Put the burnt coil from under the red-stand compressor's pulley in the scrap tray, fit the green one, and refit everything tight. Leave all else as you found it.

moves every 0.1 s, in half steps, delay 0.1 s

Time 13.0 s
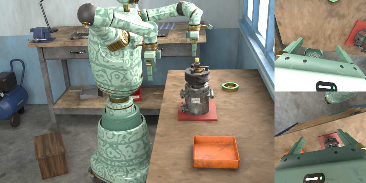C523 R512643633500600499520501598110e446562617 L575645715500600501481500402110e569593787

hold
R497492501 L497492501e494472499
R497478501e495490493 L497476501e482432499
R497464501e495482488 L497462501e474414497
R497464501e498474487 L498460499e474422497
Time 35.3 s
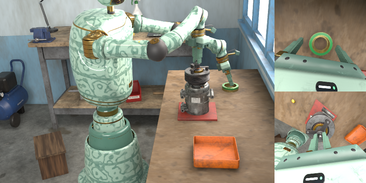C523 R566630635500600500567500426016e517598588 L624687701534594495484500401109e554618752

hold
hold
R503498502500506500516 L499504495
R503498502500522500500 L496514491
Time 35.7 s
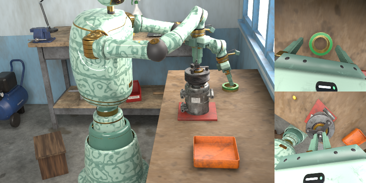C523 R567630635499600500567500426030e517597588 L624687700534594495484500401109e554619752

R501498503501558498500 L497532494
R497498501499594497500 L498542496
R497498498498610499500 L500532500
R498500499500612500500 L500518500500500500469
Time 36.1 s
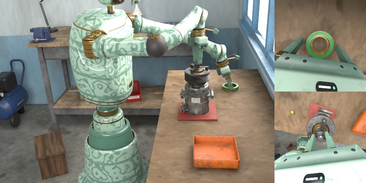C523 R567630635500600500512500401032e516591587 L624695699533594495484500401109e554622749

R499500502500614500500 L500508500
R497498501498614499500
R498498499498612499500
R500498500498612499500
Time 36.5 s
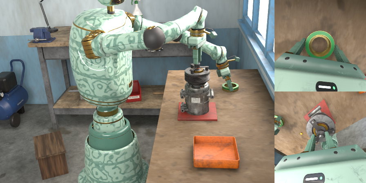C523 R567630635500600500432500426032e514582586 L624695699533594495484500401091e553623748

R500498500500614500500
R498500499500614500500
R498500499498612499500
R499498502498612499500
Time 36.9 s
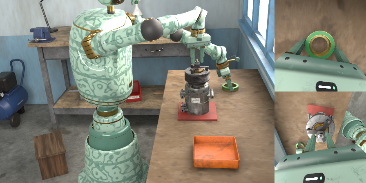C523 R567630635501600500400501504032e512574588 L624695699533594495484500401091e553623748

R499498502497612501500
R498500499499612502500
R498500499500614500500e489458519
R500498500498614499500e489468515
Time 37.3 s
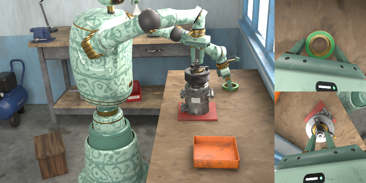C523 R567630635500600500438500578032e510565592 L624695699533594495484500401091e553623748

R500498500498612499500e497490505
R500500500498612499500e500500500
R498498499498612499500e498498499
R499498502498612499500e501498503
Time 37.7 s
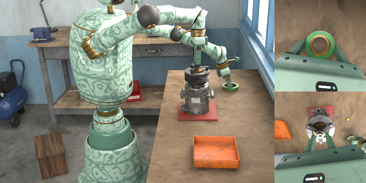C523 R567630635500600500518500598032e510564593 L624695699534594495484500401091e554623748

R499500502498614499500e499502497
R500500500498614499500e499502497
R498500499498614499500e500500500
R499498502498606499476
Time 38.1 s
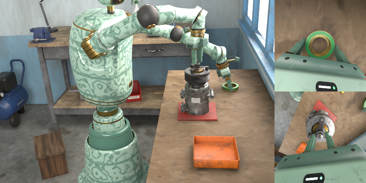C523 R567630635500600500587500550032e510564593 L624695699534594495484500401091e554623748

R499498502500564500500
R500498500500522500500
hold
hold
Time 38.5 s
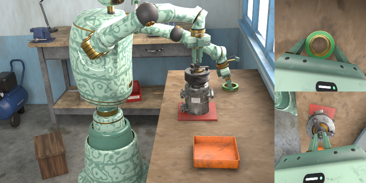C523 R567630635500600500598500522016e509562594 L624695699534594495484500401091e554623748

hold
R500498500500450500500 L493466500e503476518
R502496501502402501500 L483432497500504500500e507458536
R502496501503384499500 L455426490498510499500
R502496501503382499500 L418446485500514500500
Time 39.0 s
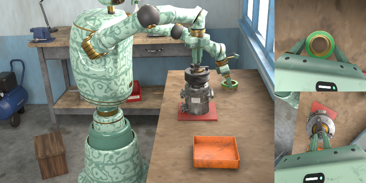C523 R567630635499600500577501563016e511567591 L621687699534594494482500402091e554617756

R502496501503384499500 L399468483500516500500
R502496501503384499500 L391486481500516500500
R502496501503382499500 L389496480500516500500
R502496501503382499500 L387496479500516500500
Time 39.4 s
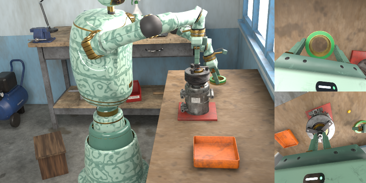C523 R566630635499600499501501600016e513576587 L599682695533594490470500404091e552615767

R502496501503382499500 L387496479500516500500
R502496501503382499500 L387496479500516500500
R502496504503382499500 L387496479499516502500e498498503
R502496504503384499500 L386498481499516502500
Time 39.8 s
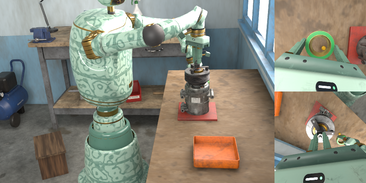C523 R566630635500600499424500565016e514585586 L575682691532594486459500409091e551616770

R502496504503384499500 L389508480500516500500
R502496504503382499500 L399522483500516500500
R502496504503382499500 L429544487500514500500
R502496504503384499500 L463562492500512500500
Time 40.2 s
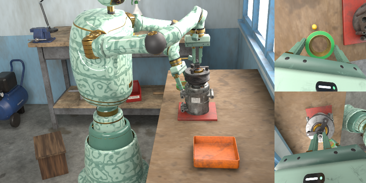C523 R566630635500600499401500484016e516593587 L552686688530594482449500414091e550621767

R502496504503382499500 L485552498
R501496503503382499500e504522505 L496530502
R501496503503384499500e502510504 L499510502
R501496503503384499500e500502500
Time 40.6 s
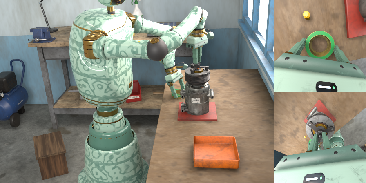C523 R566630635500600500449500414016e517598588 L550695687529594481446500416091e548626766

R501496503502382501500e500500500 L498506503502500501500
R501496503502382501500e500498500
R501496503502384501500e500500500
R502496501502392501500e500500500
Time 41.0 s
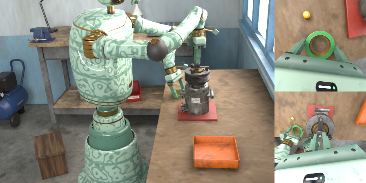C523 R566630635500600500533500406016e517598588 L550695687529594481446500416091e548626766

R502496501502432501500
R502496501503474499500
hold
hold
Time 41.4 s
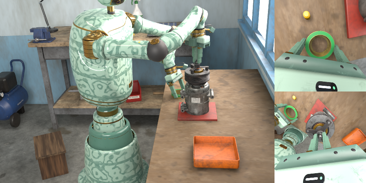C523 R566630635500600500569501427016e517598588 L550695687529594481446500416091e548626766

R502496501500508500516 L499502502
R502496501500522500500 L499502502502500501518
R500498500498558499500 L499500502
R498500499498594499500
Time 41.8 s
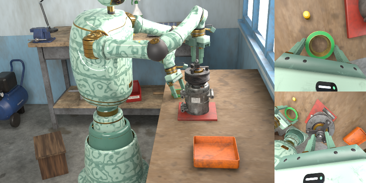C523 R567630635500600500558500419032e517596587 L550695687529594481446500416091e549626766

R498498499501610498500
R499498502501614498500
R499498502498612499500
R498498499497612501500 L502496501
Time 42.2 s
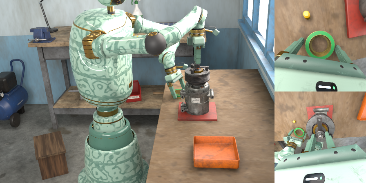C523 R567630635500600500479500402032e515587586 L549695687529594481446500416109e549626766

R498498499500612500500 L500474500
R498498499500614500500 L501452498501500503500
R498498499498614499500 L499440497506500510500
R499500502498614499500 L497434501512500519500
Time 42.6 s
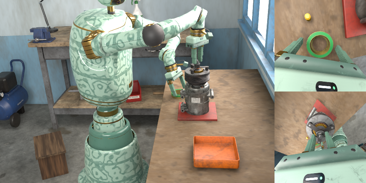C523 R567630635500600500412500452032e513578587 L550688687527595482446500416109e551621766

R499500502498612499500 L495434501517500526500
R498498499498612499500 L495434501518500529500
R498498499500612500500 L495436501516500528500
R497498501500612500500 L496444500516500525500
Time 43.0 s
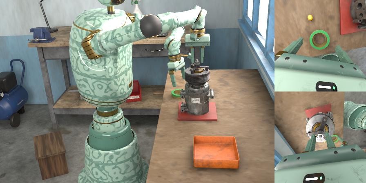C523 R567630635500600500406501535032e511570589 L549674687510599494446500416109e555607761

R499498502498614499500e488456521 L496466500510500515500
R500498500498614499500e492466518
R500498500498614499500e498488508 L499498502
R499498502498612499500e502502501
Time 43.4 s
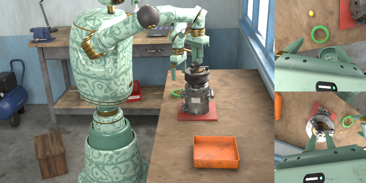C523 R567629635500600500466501594032e510564592 L549668688501600500445500416109e555603759

R498500499500612500500e500500500
R498498499500612500500e502500501
R499498502498612499500e500500500
R499500502498614499500e501498503
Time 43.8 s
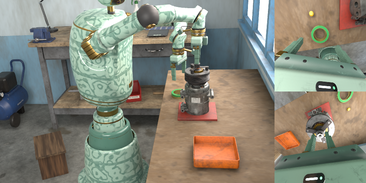C523 R567629635500600500549500587032e510564593 L549668687501600500445500416109e555603759

R497500501498614499500e501498503
R498498499498606499476
R500498500498564499500
R499498502500522500500
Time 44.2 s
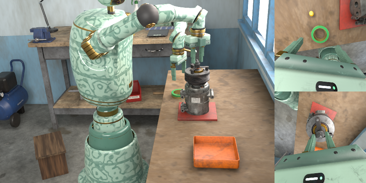C523 R567630635500600500596500527017e509561594 L549668687501600500445500416109e556603759

hold
hold
hold
hold
R501498503500450500500
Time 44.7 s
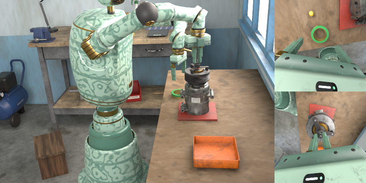C523 R567630635500600500597500522016e509561594 L549668687501600500445500416109e556603759

R501498503502402501500
R501498503503386502500
R501498503504382500500
R501498503503382499500
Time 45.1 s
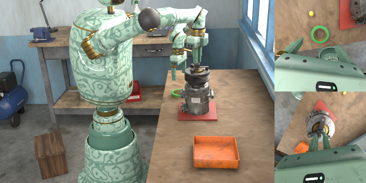C523 R567630635499600500553501585016e511569590 L549668687501600500446500416109e556603759

R501498503503382499500
R501498503502382501500
R501498503502382501500
R501498503504382500500
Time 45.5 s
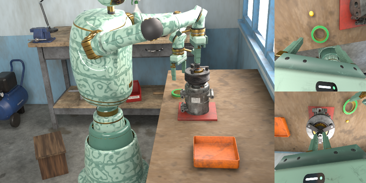C523 R567630635500600499469501595016e513578587 L549668687501600500446500416109e556603759

R502498501504382500500
R502498501503382499500
R502498501503384499500
R502498501502384501500
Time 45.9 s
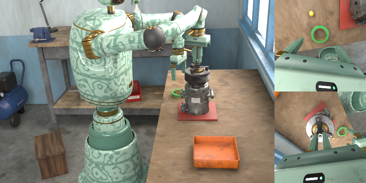C523 R566630635500600500407500537016e515586586 L549668687501600500446500416109e556603759

R502498501503382499500
R502498501503382499500e507548504
R503498499503382499500
R503498499503382499500
